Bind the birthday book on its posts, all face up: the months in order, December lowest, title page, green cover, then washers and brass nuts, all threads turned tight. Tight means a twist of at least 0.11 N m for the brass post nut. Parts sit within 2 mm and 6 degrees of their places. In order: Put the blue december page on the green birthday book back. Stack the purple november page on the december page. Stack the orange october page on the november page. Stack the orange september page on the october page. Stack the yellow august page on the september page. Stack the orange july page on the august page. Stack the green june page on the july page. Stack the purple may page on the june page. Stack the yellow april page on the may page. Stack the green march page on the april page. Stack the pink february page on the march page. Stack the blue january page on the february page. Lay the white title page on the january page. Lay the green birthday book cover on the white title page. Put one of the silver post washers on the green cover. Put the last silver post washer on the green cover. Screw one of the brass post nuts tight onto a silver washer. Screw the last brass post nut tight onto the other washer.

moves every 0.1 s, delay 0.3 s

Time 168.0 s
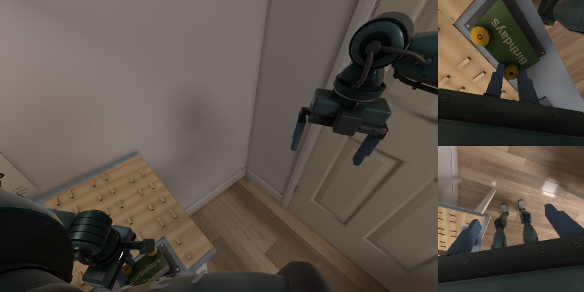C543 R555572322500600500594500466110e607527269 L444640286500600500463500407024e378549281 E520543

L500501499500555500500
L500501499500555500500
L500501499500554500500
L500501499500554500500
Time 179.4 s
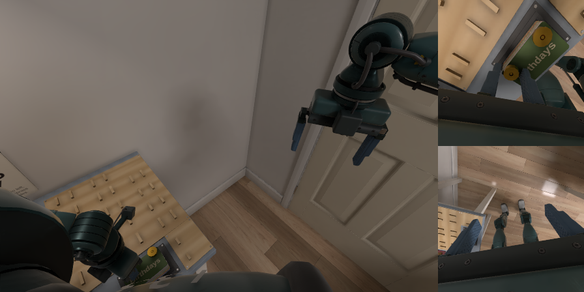C543 R555572322500600500594500466110e607527269 L444641286500600500597500474034e378550280 E520543

L500500500500446500500
L500500499500447500500e500499501
L500500500500450500500
L500500501500468500500
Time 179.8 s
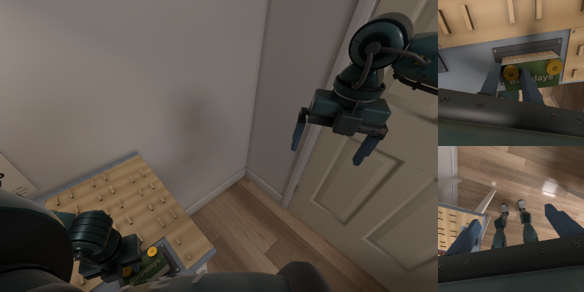C543 R555572322500600500594500466110e607527269 L444641286500600500586500550034e378551280 E520543

L500500500500488500500
hold
hold
L500500500500500500466
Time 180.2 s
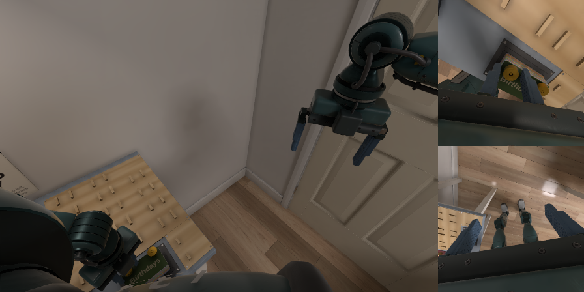C543 R555572322500600500594500466110e607527269 L444641286501600500545500589034e378550280 E520543

hold
hold
hold
L500500500500504500500
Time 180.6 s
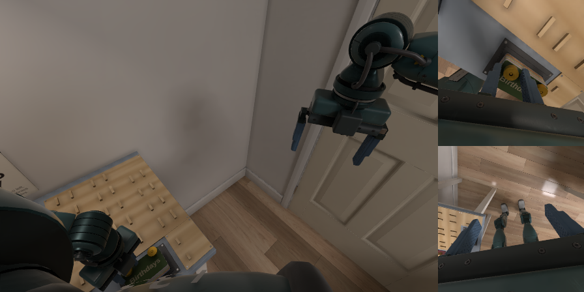C543 R555572322500600500594500466110e607527269 L444641286501600500544500590025e378550280 E520543

L500500500500522500500
L500500500500542500500
L500500500500552500500
L500500500500553500500
